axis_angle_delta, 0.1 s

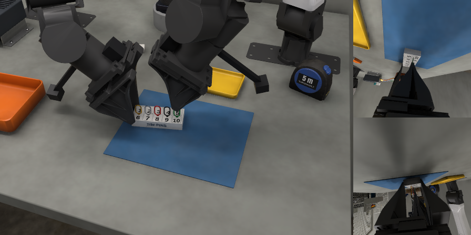R 357 41 19, -16 71 -69, -98 -22 1, 39. L 343 125 45, 13 -56 -82, 98 21 0, 0. Camera 799 274 465, -69 -23 -68, -32 95 0

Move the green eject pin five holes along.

right position: 0.0 0.0 0.0; gripper: 6.0
left position: 0.0 0.0 0.0; gripper: 1.4
